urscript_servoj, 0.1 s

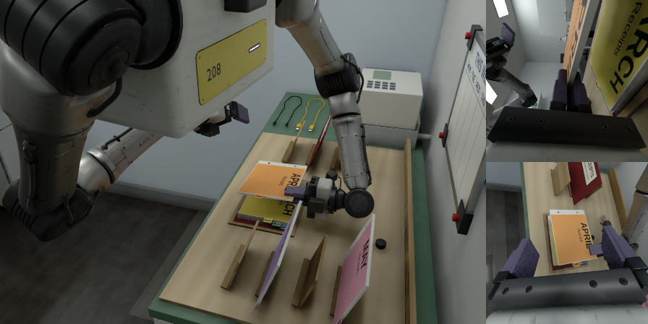R joints -34 -3 -89 105 -39 -47 150, -92 275 285, 20 81 -55, 88 10 47, 94. L joints 15 46 -80 81 104 -105 -58, 72 301 99, -99 -16 -3, 5 -11 -99, 6. Torso joints 616. Base. Camera 364 -507 721, -40 75 -52, 89 46 -2
servoj([-0.5995, -0.0489, -1.5555, 1.8291, -0.6848, -0.8280, 2.6170]) # right
rq_move(0) # right
servoj([0.2636, 0.8075, -1.4023, 1.4095, 1.8118, -1.8291, -1.0096]) # left
rq_move(240) # left
set_torso([0.616])
set_base([0.000, 0.000, 0.0000])

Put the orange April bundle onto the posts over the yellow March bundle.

servoj([0.2611, 0.7779, -1.4059, 1.3522, 1.7999, -1.8322, -1.0355]) # left
rq_move(255) # left
set_base([0.000, 0.000, 0.0001])
